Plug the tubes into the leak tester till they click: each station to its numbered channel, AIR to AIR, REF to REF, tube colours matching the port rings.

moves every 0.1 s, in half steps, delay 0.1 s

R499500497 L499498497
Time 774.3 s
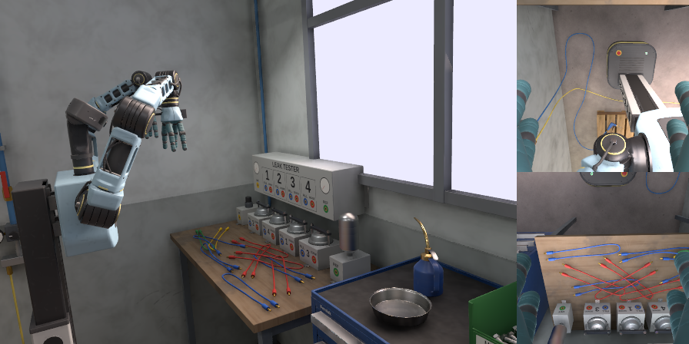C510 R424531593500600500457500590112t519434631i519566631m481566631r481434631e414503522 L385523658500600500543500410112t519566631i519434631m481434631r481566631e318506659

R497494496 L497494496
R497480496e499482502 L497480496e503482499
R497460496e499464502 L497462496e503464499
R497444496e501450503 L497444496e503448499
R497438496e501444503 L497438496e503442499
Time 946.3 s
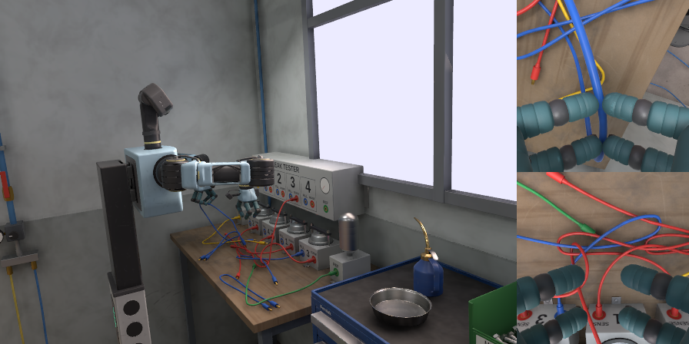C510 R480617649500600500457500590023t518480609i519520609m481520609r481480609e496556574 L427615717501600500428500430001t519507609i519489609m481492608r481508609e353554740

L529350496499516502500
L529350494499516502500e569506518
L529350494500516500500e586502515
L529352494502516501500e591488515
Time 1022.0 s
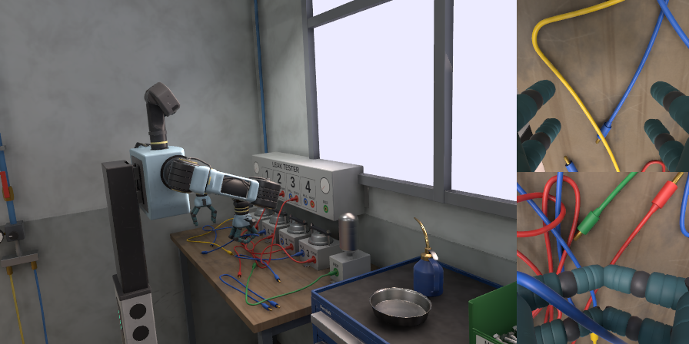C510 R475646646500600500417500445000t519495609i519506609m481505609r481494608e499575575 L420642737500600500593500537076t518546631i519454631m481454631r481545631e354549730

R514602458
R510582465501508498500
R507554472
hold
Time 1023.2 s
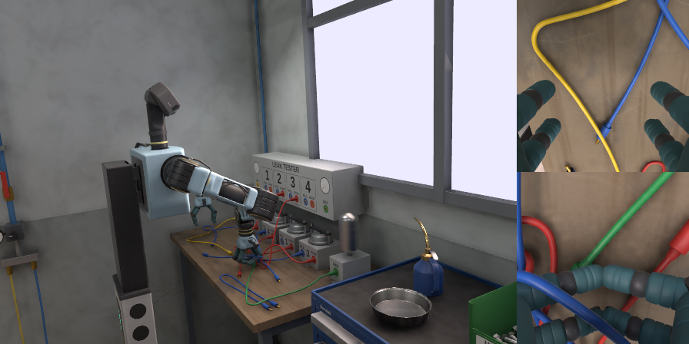C510 R477664639500600499414500449000t519495609i519506609m481505609r481494608e496583569 L420642737500600500593500537076t518546631i519454631m481454631r481545631e354549730

R502492492t500470520i500528520m500529520r500471520
R501492494t500466517i500533518m500533518r500467518
R500492496t500470508i500528510m500529510r500472510
R499490497t500477503m500517504r500481505
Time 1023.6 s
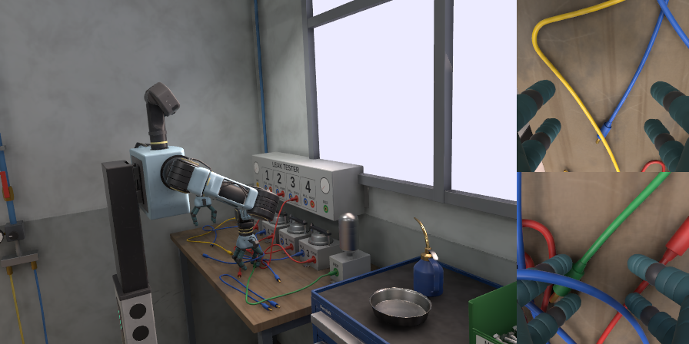C510 R477663639500600499414500449052t518463630i519532629m481532629r481469628e496583569 L420642737500600500593500537076t518546631i519454631m481454631r481545631e354549730

R499488497t500485500m500511501r500486502
R496484494t500492500r500491501
R493482492t500498500m500502500r500494500
R491480491t501502500
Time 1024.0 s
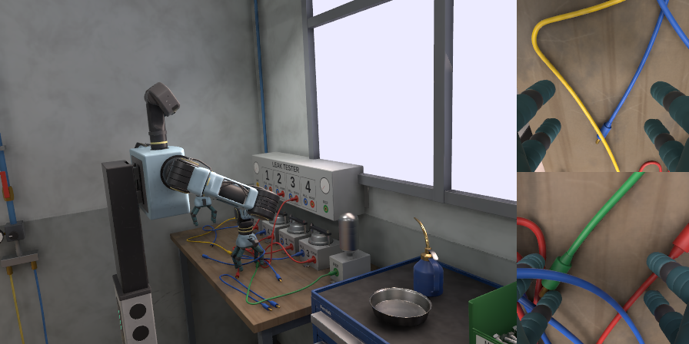C510 R477662639500600499414500450082t518445631i519543631m481545631r481454632e497583569 L420642737500600500593500537076t518546631i519454631m481454631r481545631e354549730

R489480490t501505500m500499500r500500499
R489482490t501507500r500503499e506488496
R489482490t500507500
R489484490t500507500r500503500
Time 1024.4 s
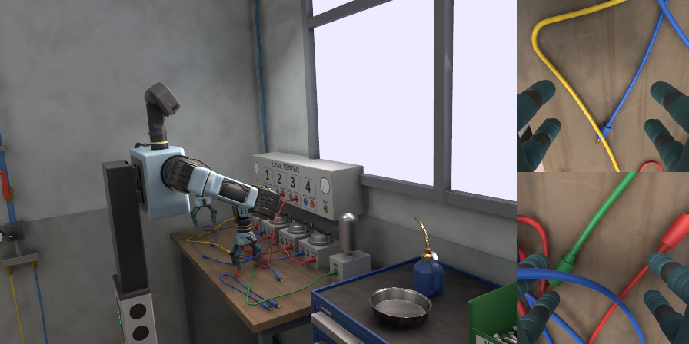C510 R475659638500600500414500449077t519450631i519543631m481545631r481454631e497582568 L420642737500600500593500537076t518546631i519454631m481454631r481545631e354549730

R489486490t500506500
R492488489t500505500
R492488489t501504501
R492486489t501504501
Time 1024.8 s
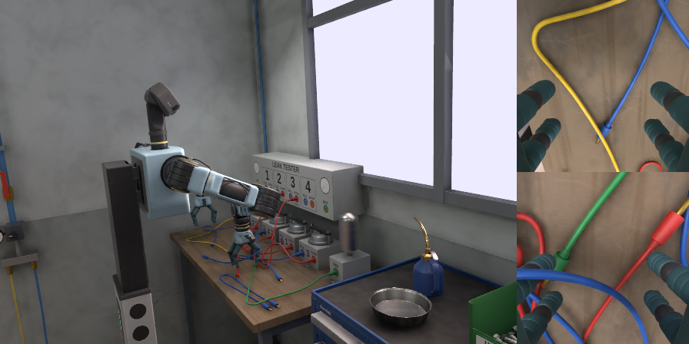C510 R473657637500600499414500449072t518455631i519543631m481545631r481456631e498581568 L420642737500600500593500537076t518546631i519454631m481454631r481545631e354549730

R492486489
R492486489
R493486488
R493480488
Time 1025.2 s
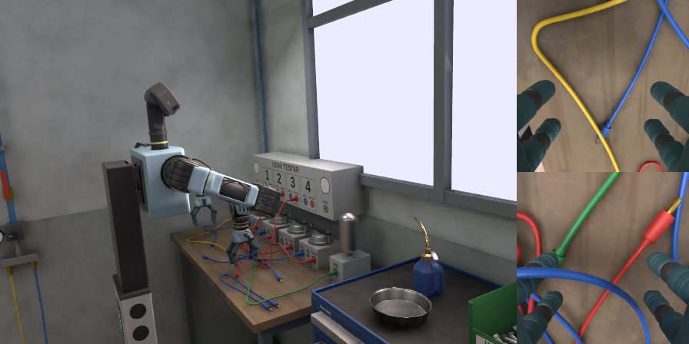C510 R472656637500600499414500449070t519457631i519543631m481545631r481456631e498580567 L420642737500600500593500537076t518546631i519454631m481454631r481545631e354549730

R492472489
R494460490
R497448492t500501500
R506434496
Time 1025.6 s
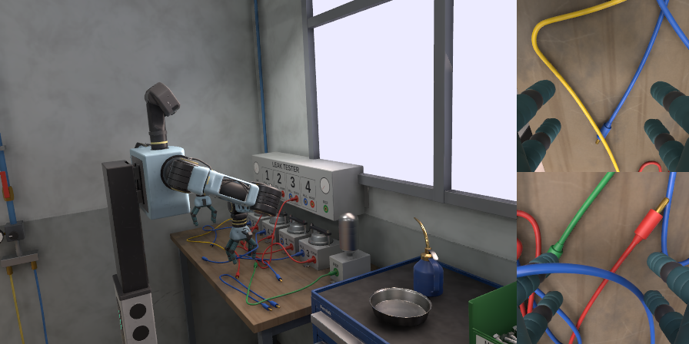C510 R471652636500600499414500449070t519457631i519543631m481545631r481456631e499579567 L420642737500600500593500537076t518546631i519454631m481454631r481545631e354549730

R516422503
R529422514
R537432520
R530452517
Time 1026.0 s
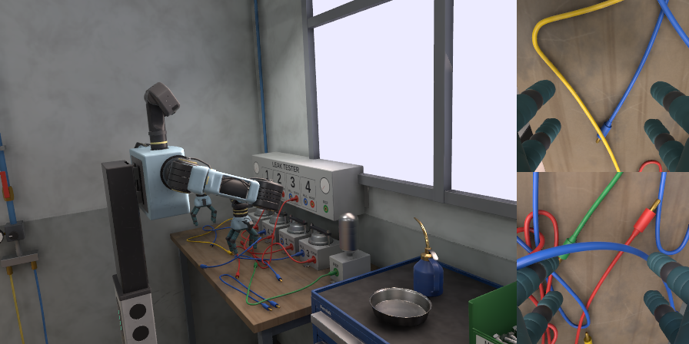C510 R474641637500600500413500450070t519457631i519543631m481545631r481456631e500574566 L420642737500600500593500537076t518546631i519454631m481454631r481545631e354549730

hold
R506488501t500499500
hold
hold
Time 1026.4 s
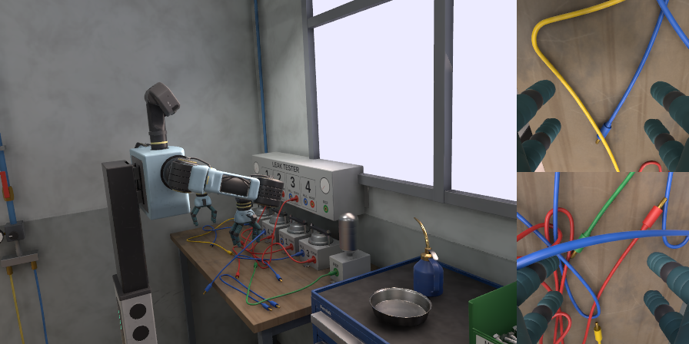C510 R477637639500600500413500450070t518457631i519543631m481545631r481456631e501572566 L420642737500600500593500537076t518546631i519454631m481454631r481545631e354549730

hold
hold
hold
Rt501499499
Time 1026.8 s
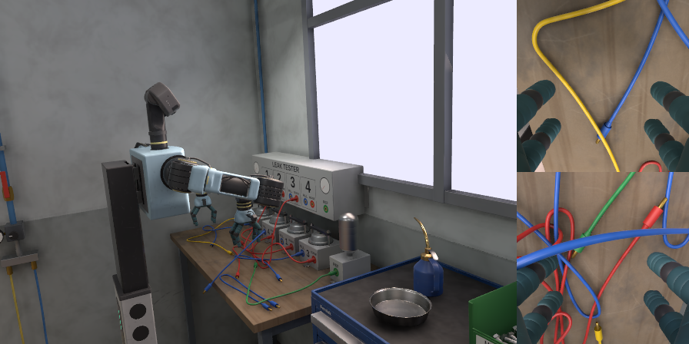C510 R477636639500600500413500450071t518456631i519543631m481545631r481456631e501572567 L420642737500600500593500537076t518546631i519454631m481454631r481545631e354549730

L501498494t500497499i500503499m500503498r500497498
L514498467500498500500t500489489i500513485m500515483r500485483
L531498431500494500500t500485483i500514484m500517482r500484482
L553500392500486500500t500486483i500514483m500513484r500487484
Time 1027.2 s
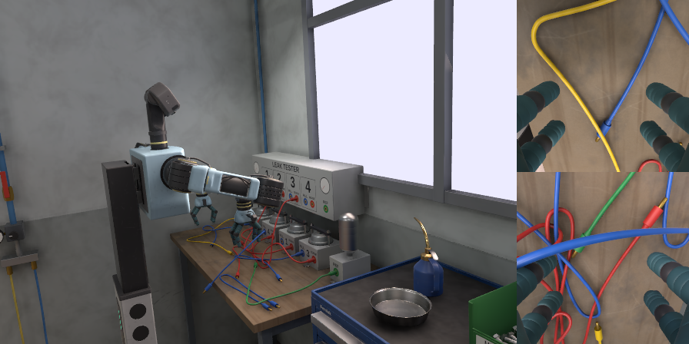C510 R477636639500600500413500450072t519455630i519543631m481545631r481456631e501572567 L421642735500600500593500537061t518539626i519461626m481463624r481537624e354550730

L567500363502476501500t501490488i500510488m500508489r500492489
L574502347500470500500t501491493i500509492m500508494r500492494
Rt499501500 L577500342500468500500t500492496i500508495m500508496r500492496e596586518
Rt499501501 L570500352500472500500t500500499i500501500m500501500r500499500e601584511
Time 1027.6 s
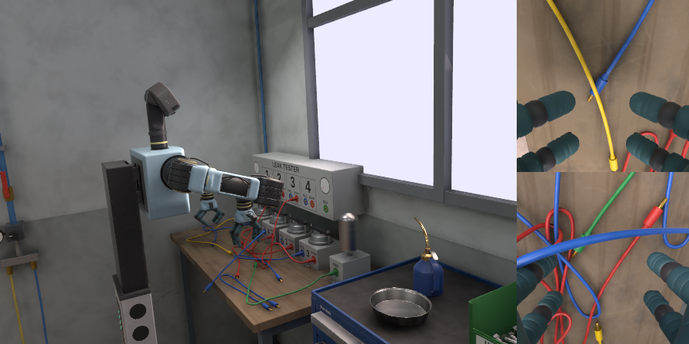C510 R477636639500600500413500450072t519455630i519543631m481545631r481456631e501572567 L432642715500600500588500548033t519524610i519474611m481475610r481525610e361558733

L560498371t500497498i500504497m500505497r500495497e598574503
L542498409500490500500t500499500i500502499m500502499r500498499
L524498447t500496498i500505497m500505497r500495497
Lt500496498i500507497m500506497r500494497
